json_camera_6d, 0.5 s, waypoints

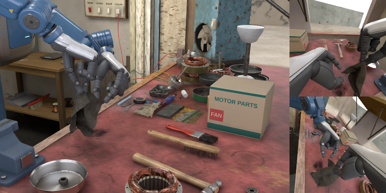R -209 -28 1149, 0 94 34, 93 -13 34, 0, tips 19 59 177, 26 74 179, 9 64 89, -14 61 80, -31 59 72. L -153 4 1253, -33 90 -29, -88 -18 45, 13, tips 21 -41 177, 30 -91 178, 1 -61 105, -16 -57 94, -31 -56 85. Camera 1452, 0 -94 -34
{"right": {"position": [-0.209, -0.028, 1.149], "rotation": [-0.366, -0.316, 0.875, 0.931, -0.128, 0.343], "gripper": 0.000, "thumb": [0.019, 0.059, 0.177], "index": [0.026, 0.074, 0.179], "middle": [0.009, 0.064, 0.089], "ring": [-0.014, 0.061, 0.080], "little": [-0.031, 0.059, 0.072]}, "left": {"position": [-0.153, 0.004, 1.253], "rotation": [-0.349, -0.406, -0.845, -0.877, -0.178, 0.447], "gripper": 0.013, "thumb": [0.021, -0.041, 0.177], "index": [0.030, -0.091, 0.178], "middle": [0.001, -0.061, 0.105], "ring": [-0.016, -0.057, 0.094], "little": [-0.031, -0.056, 0.085]}}

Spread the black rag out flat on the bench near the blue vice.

{"right": {"position": [-0.209, -0.028, 1.149], "rotation": [-0.367, -0.317, 0.875, 0.930, -0.132, 0.342], "gripper": 0.000, "thumb": [0.024, 0.086, 0.166], "index": [0.028, 0.045, 0.166], "middle": [0.009, 0.064, 0.089], "ring": [-0.014, 0.062, 0.079], "little": [-0.030, 0.059, 0.073]}, "left": {"position": [-0.160, 0.025, 1.230], "rotation": [-0.351, -0.405, -0.844, -0.878, -0.171, 0.447], "gripper": 0.014, "thumb": [0.021, -0.042, 0.177], "index": [0.029, -0.091, 0.179], "middle": [0.000, -0.062, 0.106], "ring": [-0.015, -0.057, 0.094], "little": [-0.030, -0.055, 0.085]}}
